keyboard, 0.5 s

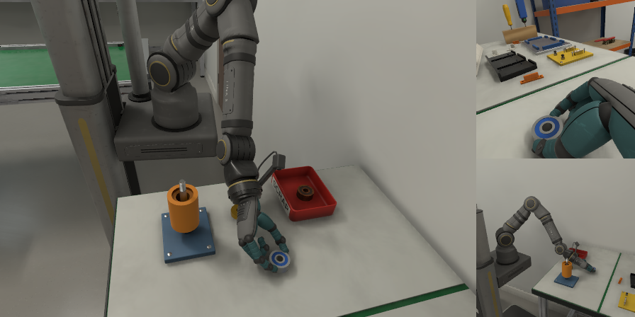R 89 448 300, 68 60 -42, -53 0 -85, 19, tips 13 16 104, 13 59 105, 5 36 59. Camera 467, 3 61 79, 100 -4 0

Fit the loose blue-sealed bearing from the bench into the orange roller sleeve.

> a30 r57 w11 i9 q7 j16 x15 middle 0 0 -4
